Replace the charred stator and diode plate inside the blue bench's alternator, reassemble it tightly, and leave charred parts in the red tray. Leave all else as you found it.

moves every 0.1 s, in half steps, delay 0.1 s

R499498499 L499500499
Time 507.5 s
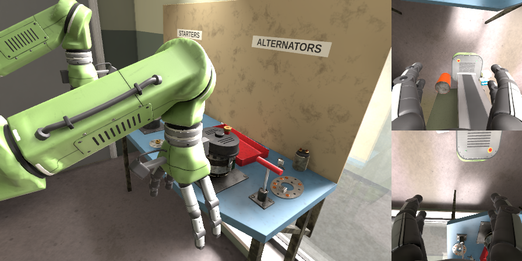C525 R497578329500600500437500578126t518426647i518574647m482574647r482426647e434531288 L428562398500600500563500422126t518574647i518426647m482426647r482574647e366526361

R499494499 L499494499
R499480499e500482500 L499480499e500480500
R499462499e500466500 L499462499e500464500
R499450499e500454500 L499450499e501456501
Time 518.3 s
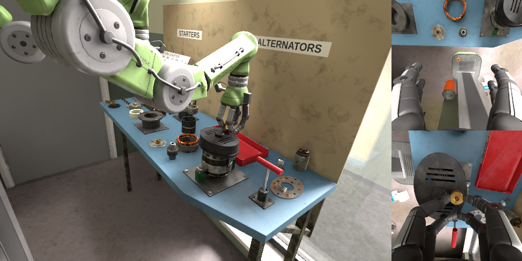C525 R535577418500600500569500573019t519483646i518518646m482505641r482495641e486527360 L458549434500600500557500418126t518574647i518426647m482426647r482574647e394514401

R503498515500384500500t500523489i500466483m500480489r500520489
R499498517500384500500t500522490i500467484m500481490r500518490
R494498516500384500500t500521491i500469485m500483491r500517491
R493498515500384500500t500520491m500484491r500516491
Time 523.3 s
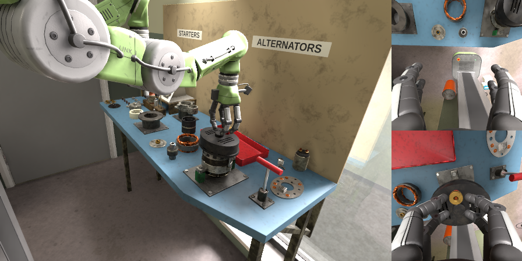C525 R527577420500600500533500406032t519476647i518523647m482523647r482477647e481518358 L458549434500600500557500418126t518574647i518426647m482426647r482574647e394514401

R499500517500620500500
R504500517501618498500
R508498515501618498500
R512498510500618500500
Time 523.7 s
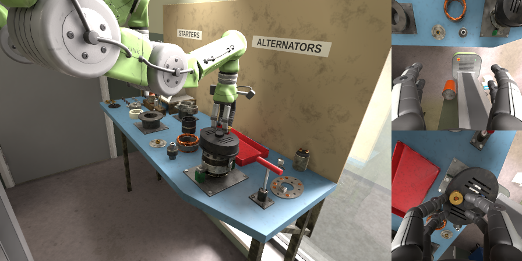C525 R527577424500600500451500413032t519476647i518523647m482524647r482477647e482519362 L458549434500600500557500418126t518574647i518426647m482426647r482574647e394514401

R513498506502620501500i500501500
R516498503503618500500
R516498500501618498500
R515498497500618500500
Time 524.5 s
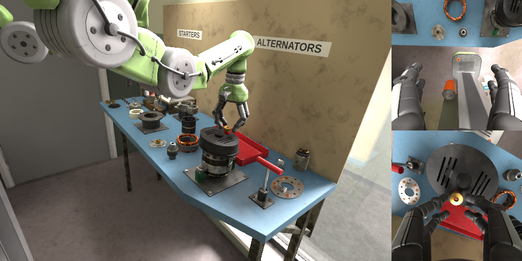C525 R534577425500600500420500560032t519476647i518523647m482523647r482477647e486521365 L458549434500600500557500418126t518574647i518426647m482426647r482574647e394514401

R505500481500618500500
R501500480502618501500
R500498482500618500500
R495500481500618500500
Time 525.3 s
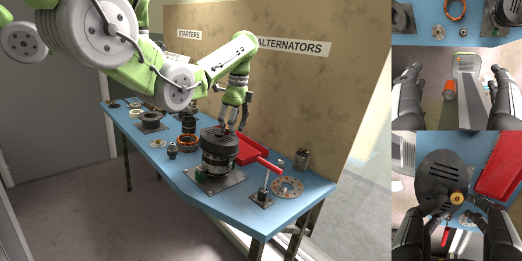C525 R534577418500600500570500572031t519476647i518523647m482523647r482477647e485527360 L458549434500600500557500418126t518574647i518426647m482426647r482574647e394514401

R487498494500580500500
R493500496500546500500
hold
hold
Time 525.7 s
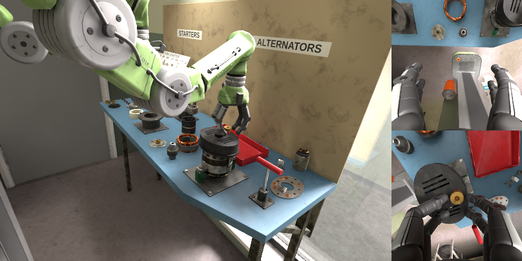C525 R532577417500600500598500522031t519476647i518523647m482523647r482477647e484529359 L458549434500600500557500418126t518574647i518426647m482426647r482574647e394514401

hold
Rt500506500i500495500m500494500r500505500
hold
Rt500506500i500495500r500505500
Rt500501500i500495500m500495500r500505500
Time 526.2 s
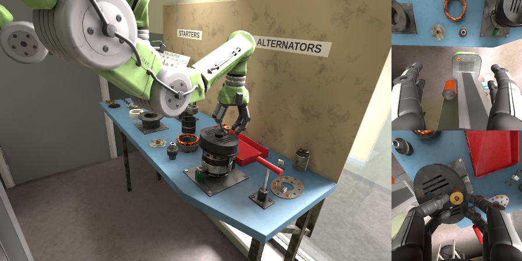C525 R532576417500600500598500522025t519480647i518521647m482520647r482480647e484529359 L458549434500600500557500418126t518574647i518426647m482426647r482574647e394514401

Rt500506497i500491497m500492497r500507497
Rt500512495i500484493m500485493r500514494
Rt500517493i500478490m500481491r500518491
Rt500516494m500486494r500514494
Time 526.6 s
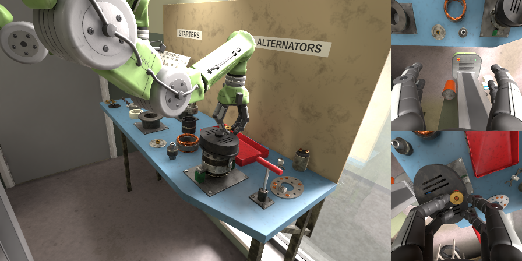C525 R532577417500600500598500522021t519481646i518519647m482511644r482488644e484529359 L458549434500600500557500418126t518574647i518426647m482426647r482574647e394514401

R501498498500484500500i500478491
R506498500501456498500
R510498503501426498500
R512498507500402500500
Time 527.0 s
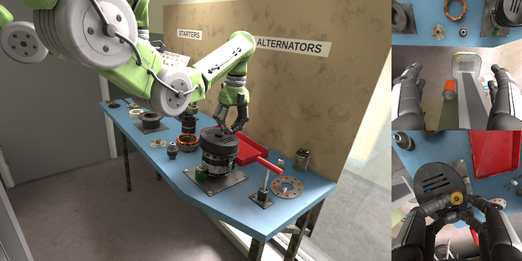C525 R533577417500600500594500535020t519482646i518518646m482505642r482493642e484529359 L458549434500600500557500418126t518574647i518426647m482426647r482574647e394514401

R512498510500388500500
R510498513500382500500
R506498515500380500500
R501498517500382500500
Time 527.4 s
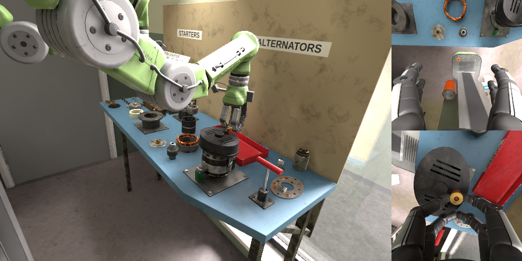C525 R535577420500600500544500590020t519482646i518518646m482505642r482493642e486526361 L458549434500600500557500418126t518574647i518426647m482426647r482574647e394514401

R497498516501382498500
R494498516501382498500
R491498514500382500500
R487498512500382500500
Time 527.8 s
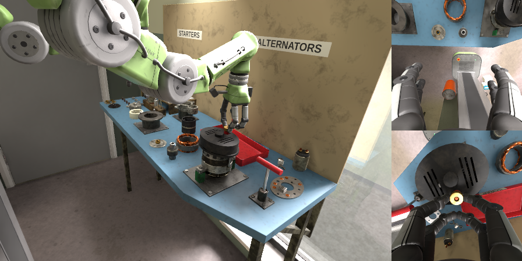C525 R535577423500600500461500592020t519482646i518518646m482505642r482493642e487523364 L458549434500600500557500418126t518574647i518426647m482426647r482574647e394514401

R484498510500382500500
R482498506500382500500
R482498503500382500500
R480498499501382498500
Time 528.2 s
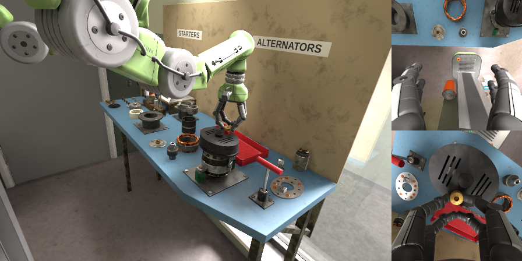C525 R533577426500600500405500532020t519482646i518518646m482505642r482493642e486521365 L458549434500600500557500418126t518574647i518426647m482426647r482574647e394514401

R481498495501380498500
R482498490500382500500
R485498487500382500500
R486498486500382500500
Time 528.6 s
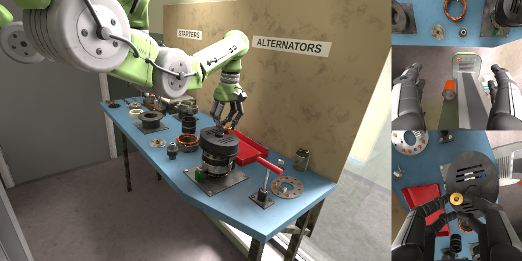C525 R529576426500600500414500450020t519482646i518518646m482505642r482493642e483521363 L458549434500600500557500418126t518574647i518426647m482426647r482574647e394514401

R489498483498382499500
R493498481498380499500
R497498479500382500500
R501498480500382500500
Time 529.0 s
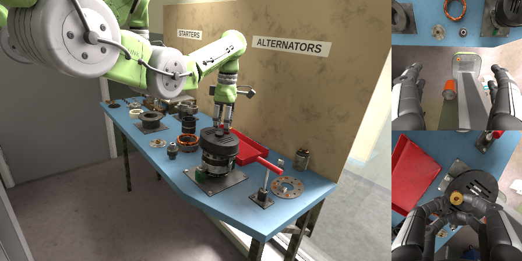C525 R527576423500600500481500402020t519482646i518518646m482505642r482493642e481520360 L458549434500600500557500418126t518574647i518426647m482426647r482574647e394514401

R505498481500382500500
R507498482500382500500
R510498485500380500500
R513498488498380499500
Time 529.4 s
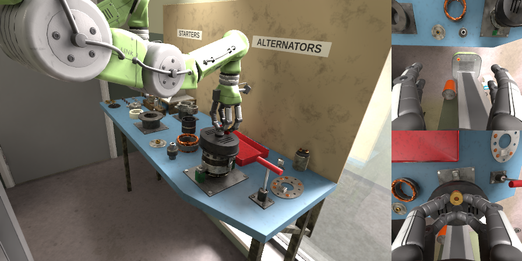C525 R528576419500600500561500421020t519482646i518518646m482505642r482493642e481519358 L458549434500600500557500418126t518574647i518426647m482426647r482574647e394514401

R513498490500390497500
R512498495500410500500
R508498496500438500500
R503498497500470500500
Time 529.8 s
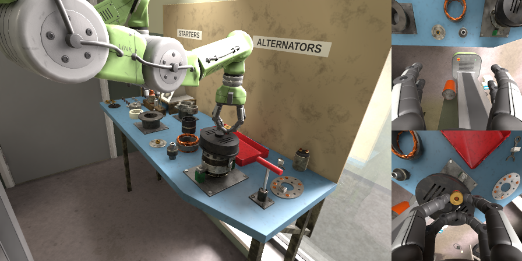C525 R531576417500600500599500485020t519482646i518518646m482505642r482493642e482516357 L458549434500600500557500418126t518574647i518426647m482426647r482574647e394514401

R500498497t499514495i501482493m500495498r500506498
Rt499509497i501488496m500501501r500500501
Rt499508497i501491497m500503501r500498501
Rt500504498i500495498m500501500r500499500
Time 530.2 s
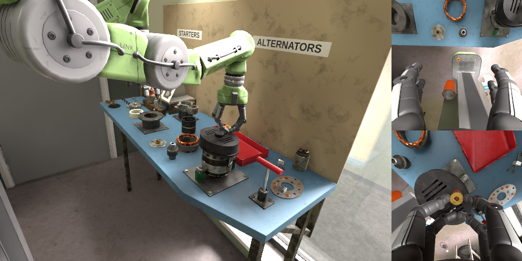C525 R531576417500600500600500499021t519482647i518518646m482506642r482493643e482515357 L458549434500600500557500418126t518574647i518426647m482426647r482574647e394514401

Rt501500500i500499500m500498499r500501499
Rt501499500i500500499m500499499r500500499
Rt500499500i500501500m500500499r500499500
Rt500498500i500502500m500502500r500498500
Rt500498500i500502500m500503500r500497500
Rt500496500i500504500m500511503r500491502
Rt499498500i500502500m500512503r500489503
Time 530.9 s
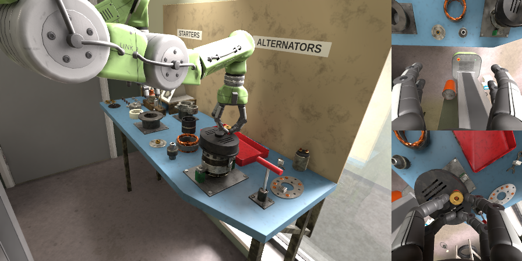C525 R531576417500600500600500498027t519479647i518521647m482508642r482490643e482515357 L458549434500600500557500418126t518574647i518426647m482426647r482574647e394514401

Rm500512503r500490503
Rm500508502r500493502
R497498497500514500500r500496501
R493498499500542500500m500503501r500497501
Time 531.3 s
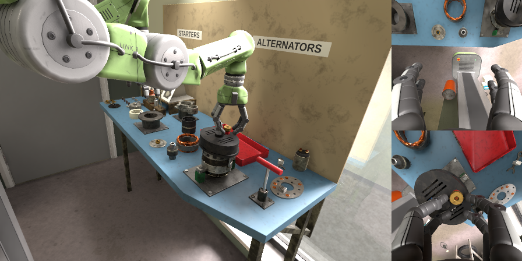C525 R531576417500600500600500498031t518476647i518523647m482520645r482480646e482515357 L458549434500600500557500418126t518574647i518426647m482426647r482574647e394514401

R487498503500574500500
R483498504500598500500
R484498507500612500500
R487500510500616500500
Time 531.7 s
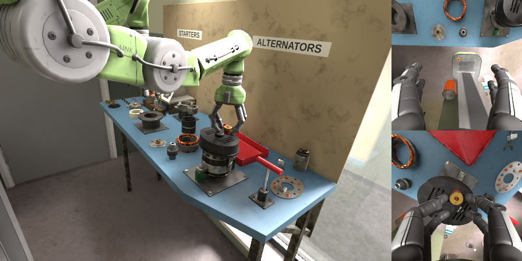C525 R529576418500600500588500453031t518476647i518523647m482523646r482477647e481517357 L458549434500600500557500418126t518574647i518426647m482426647r482574647e394514401

R490500512501618498500
R491500514500618500500
R494498516502618501500
R499496517502618501500
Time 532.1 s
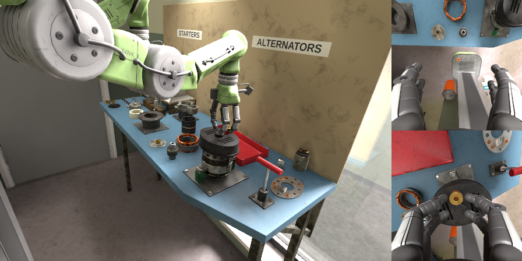C525 R527576420500600500524500403031t518476647i518523647m482523646r482477647e481520359 L458549434500600500557500418126t518574647i518426647m482426647r482574647e394514401

R503498515500618500500
R507498514500618500500
R511500512500618500500
R512498510500618500500
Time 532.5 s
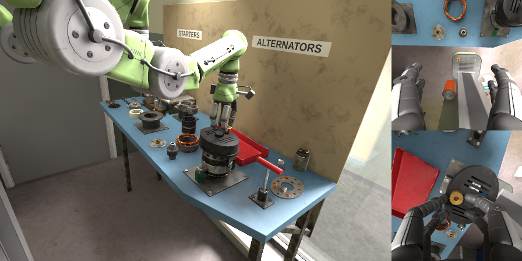C525 R528576424500600500444500417031t518476647i518523647m482523646r482477647e482521362 L458549434500600500557500418126t518574647i518426647m482426647r482574647e394514401

R515498507500618500500
R516498503501618498500
R517500499501616498500
R517498496500616500500
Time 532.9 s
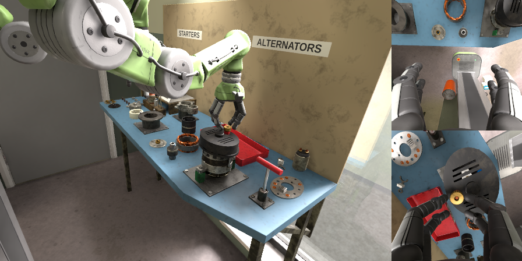C525 R531576426500600500401500488031t518476647i518523647m482523646r482477647e485521365 L458549434500600500557500418126t518574647i518426647m482426647r482574647e394514401

R515498492502618501500
R513498488502618501500
R510500485500618500500
R509498484500618500500
